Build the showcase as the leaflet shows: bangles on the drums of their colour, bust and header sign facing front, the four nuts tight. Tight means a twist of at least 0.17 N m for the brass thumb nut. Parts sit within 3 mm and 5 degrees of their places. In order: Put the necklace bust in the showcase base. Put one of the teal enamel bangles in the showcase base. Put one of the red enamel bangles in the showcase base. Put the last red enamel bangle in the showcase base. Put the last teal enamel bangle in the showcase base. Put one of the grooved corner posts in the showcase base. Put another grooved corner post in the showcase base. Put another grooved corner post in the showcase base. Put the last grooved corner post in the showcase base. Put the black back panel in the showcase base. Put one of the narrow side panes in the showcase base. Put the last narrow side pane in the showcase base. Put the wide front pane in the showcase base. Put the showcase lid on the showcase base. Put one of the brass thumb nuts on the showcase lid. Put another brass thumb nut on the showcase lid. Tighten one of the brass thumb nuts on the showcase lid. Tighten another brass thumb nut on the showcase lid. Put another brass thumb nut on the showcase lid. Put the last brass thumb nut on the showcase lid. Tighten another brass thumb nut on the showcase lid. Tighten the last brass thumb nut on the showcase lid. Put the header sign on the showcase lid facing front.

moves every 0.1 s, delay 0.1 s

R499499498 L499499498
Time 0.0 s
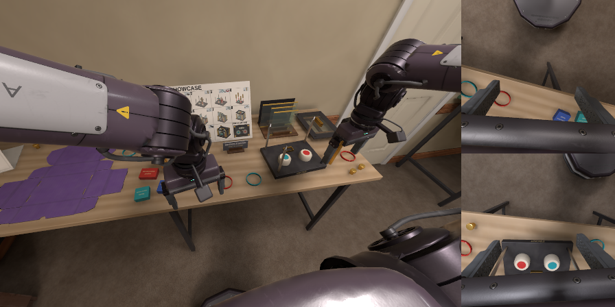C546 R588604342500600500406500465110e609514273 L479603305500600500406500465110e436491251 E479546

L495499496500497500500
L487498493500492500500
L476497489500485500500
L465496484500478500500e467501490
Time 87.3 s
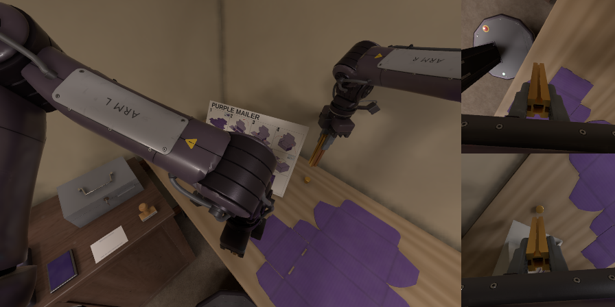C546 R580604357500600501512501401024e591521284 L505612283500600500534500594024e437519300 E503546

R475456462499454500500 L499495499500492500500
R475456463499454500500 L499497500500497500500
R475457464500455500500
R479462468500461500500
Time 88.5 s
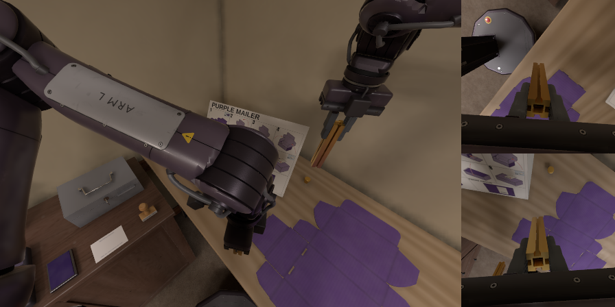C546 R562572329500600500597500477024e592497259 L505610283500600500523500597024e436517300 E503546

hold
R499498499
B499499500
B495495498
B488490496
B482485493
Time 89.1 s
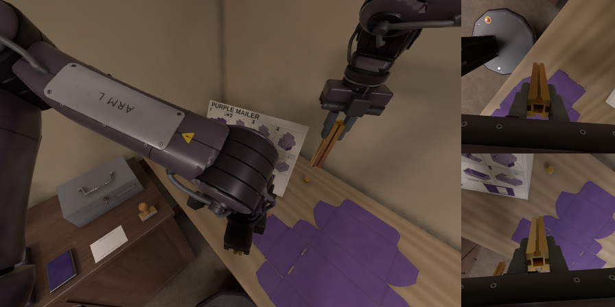C546 R562572329500600500597500477024e593497258 L505611283500600500523500597024e437517299 E503546

B476480491
B471475489
B466471488
B461467487
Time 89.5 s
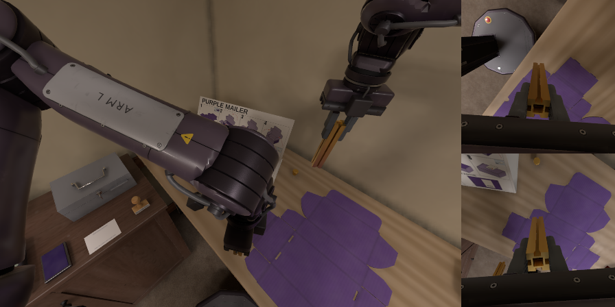C546 R562571329500600500597500477024e593497258 L505610283500600500523500597024e437517299 E503546

B457464485
B454462483
B452460482
B449457482
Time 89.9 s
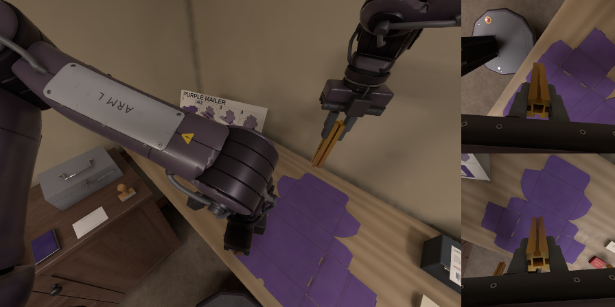C546 R562572329500600500597500477024e593497258 L505610283500600500523500597024e437517299 E503546

B447456481
B446455481
B446455481
B446455481
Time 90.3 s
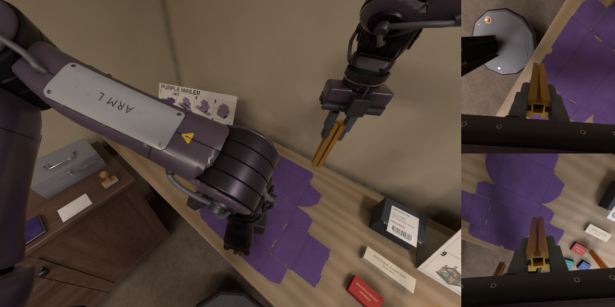C546 R562572329500600500597500477024e592497259 L505610283500600500523500597024e436517299 E503546

B448457481
B450458482
B453461483
B456463484
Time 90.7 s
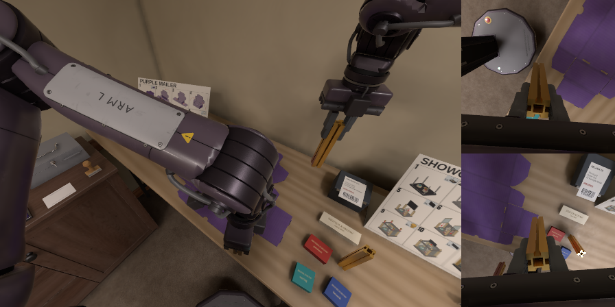C546 R562572330500600500597500477024e592497260 L505610284500600500523500597024e436518300 E503546

B460466485
B464470487
B469474489
B474478491
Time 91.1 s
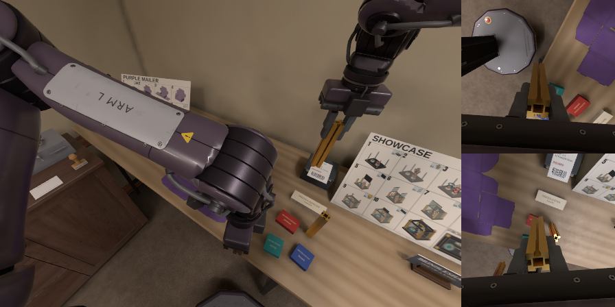C546 R562572330500600500597500477024e591497260 L505610284500600500523500597024e435518300 E503546

B480483493
B486488495
B492493497
B497497499
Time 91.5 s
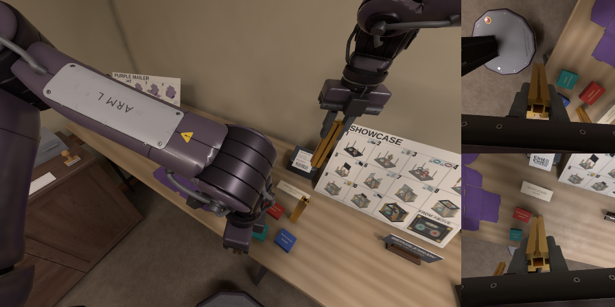C546 R562572330500600500597500477024e591497261 L504610284500600500523500597024e435518301 E503546

B498495499
B496489497
B492482494
B489475492
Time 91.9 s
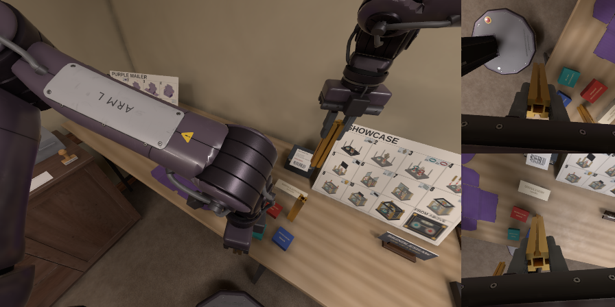C546 R563572329500600499597500477024e594497258 L505611283501600499523501597024e438517299 E503546

B487468490
B485463489
B482458487
B480454486
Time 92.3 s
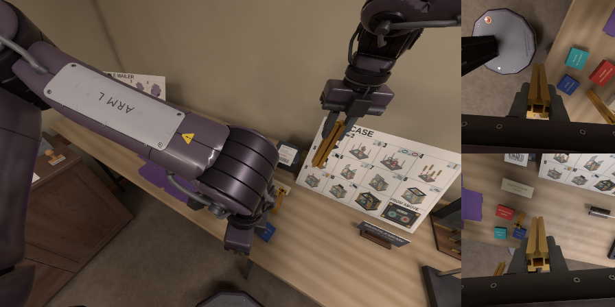C546 R562571329500600500597500477024e593497259 L505610283500600500523500597024e437517300 E503546

B479450485
B478446484
B476443482
B475441481
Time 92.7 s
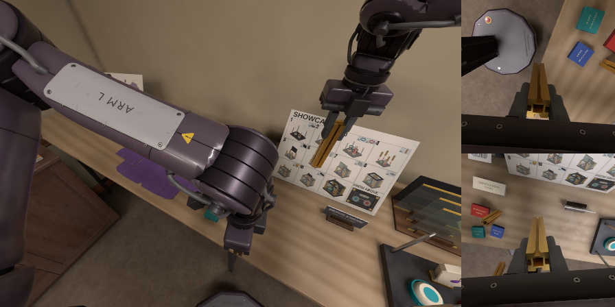C546 R562571329500600500597500477024e593497259 L505610283500600500523500597024e437517299 E503546

B474439481
B474438482
B474439482
B474440481
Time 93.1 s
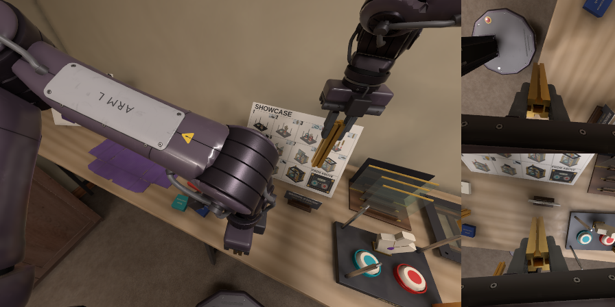C546 R562572329500600500597500477024e592497259 L505610283500600500523500597024e436517299 E503546

B475441482
B476443483
B477447484
R498499499 B479451484
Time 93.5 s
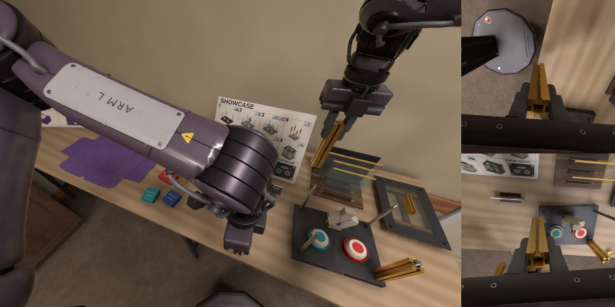C546 R562572329500600500597500477024e592497259 L505610283500600500523500597024e436517300 E503546

B481455486
B483460488
B486465490
B488471491
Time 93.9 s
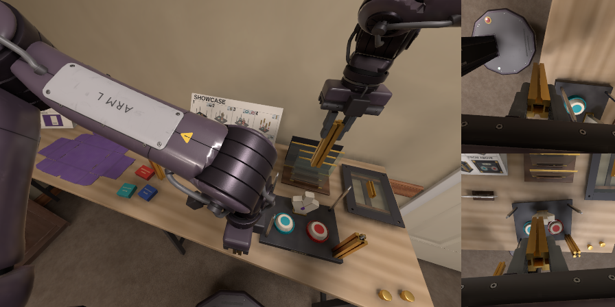C546 R562572330500600500597500477024e591497260 L504610284500600500523500597024e435518300 E503546

B491477493
B493484495
L498499499 B496491497
hold
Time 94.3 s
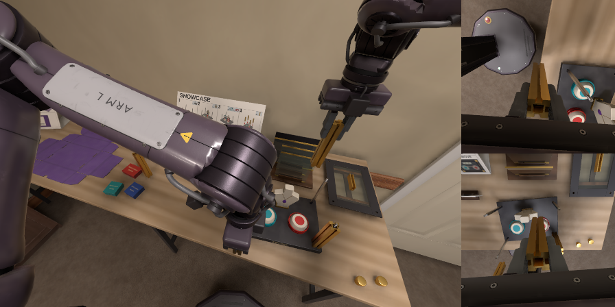C546 R562572330499600500597500477024e591497260 L504610284500600500523500597024e435518300 E503546

hold
hold
hold
hold
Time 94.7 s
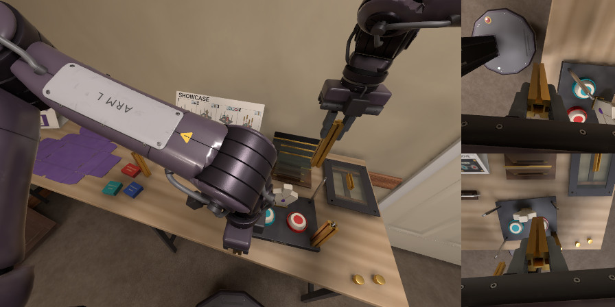C546 R562572330500600500597500477024e592497259 L505611283500600500523500597024e437518299 E503546

hold
hold
hold
hold
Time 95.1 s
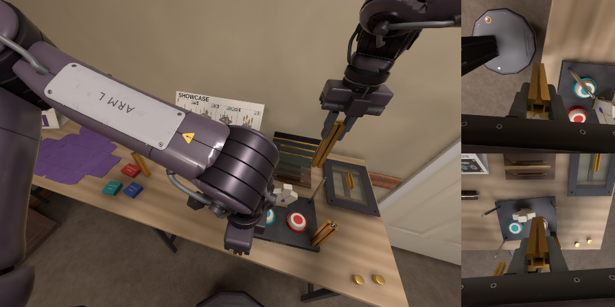C546 R562572329500600500597500477024e592497259 L505610283500600500523500597024e436517300 E503546

L499487499e497491494
L500472500e493477485
L501457502e490472479
L502448506e490469474
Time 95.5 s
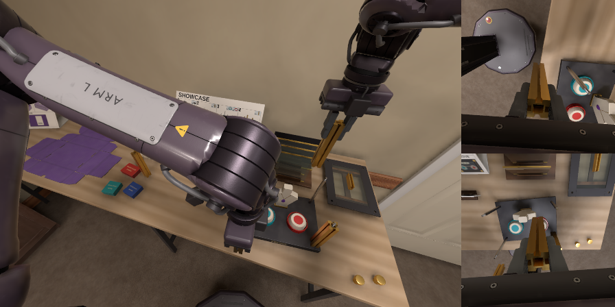C546 R562572329500600500597500477024e592497259 L505605283500600500523500597024e435513296 E503546

L505452514e496470474
L508463521e503479481
L508479520
L507491517
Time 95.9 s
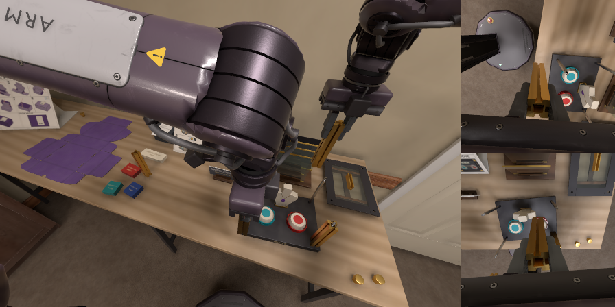C546 R562572330500600500597500477024e592497260 L508585290500600500523500597024e433501287 E503546

L506497516
L506498516
L507500519
L508501522
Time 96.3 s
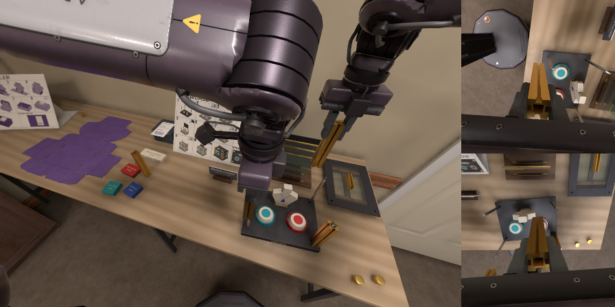C546 R562572329500600500597500477024e592497259 L511583297500600499523501597024e437500286 E503546

L507503517
L503504508
L500504502
L499503499
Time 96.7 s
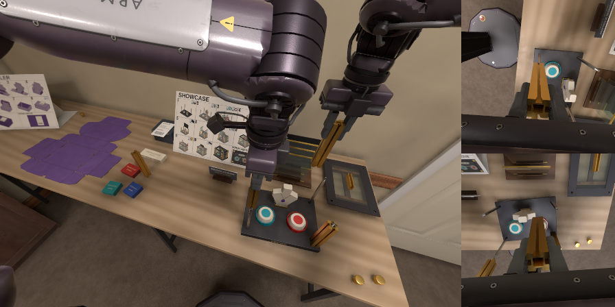C546 R562572329500600500597500477024e592497259 L514584305500600499523501597024e441501287 E503546

hold
hold
hold
L498506499
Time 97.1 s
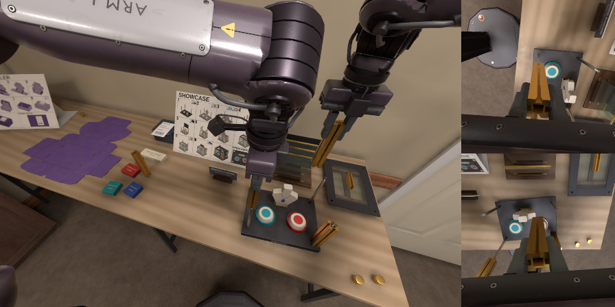C546 R562572329500600500597500477024e592497259 L515585305500600500523500597024e442501288 E503546

L498512499500499499500
L498514499e501505505
L498514499
L499516498
